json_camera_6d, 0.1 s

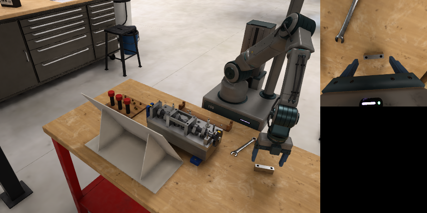R 423 213 937, 0 81 58, 97 14 -19, 92. Base. Camera 783, 0 -81 -58
{"arm": {"position": [0.423, 0.213, 0.937], "rotation": [0.242, -0.567, 0.788, 0.970, 0.144, -0.194], "gripper": 0.092}, "base": [0.000, 0.000, 0.000]}

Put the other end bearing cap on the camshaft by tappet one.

{"arm": {"position": [0.423, 0.217, 0.940], "rotation": [0.242, -0.567, 0.788, 0.970, 0.144, -0.194], "gripper": 0.092}, "base": [0.000, 0.000, 0.000]}
